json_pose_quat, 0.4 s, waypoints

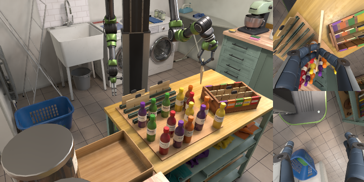R 99 -224 696, 9 0 -100, 100 -1 9, 126, tips 0 -75 146, 12 74 147, -12 74 147. L 581 316 1166, -4 -10 -99, 40 91 -10, 0, tips 0 7 144, 12 -9 146, -12 -9 146. Base. Camera 1658 -284 1731, -82 14 -56, 16 99 1
{"right": {"position": [0.099, -0.224, 0.696], "rotation": [0.034, 0.710, 0.703, 0.031], "gripper": 0.126, "thumb": [0.000, -0.075, 0.146], "index": [0.012, 0.074, 0.147], "middle": [-0.012, 0.074, 0.147]}, "left": {"position": [0.581, 0.316, 1.166], "rotation": [0.009, -0.205, -0.977, 0.051], "gripper": 0.000, "thumb": [0.000, 0.007, 0.144], "index": [0.012, -0.009, 0.146], "middle": [-0.012, -0.009, 0.146]}, "base": [0.000, 0.000, 0.000]}

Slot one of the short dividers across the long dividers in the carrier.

{"left": {"position": [0.616, 0.420, 1.143], "rotation": [0.001, -0.020, -0.998, 0.054], "thumb": [0.000, -0.013, 0.133], "index": [0.012, 0.009, 0.137], "middle": [-0.012, 0.010, 0.137]}}
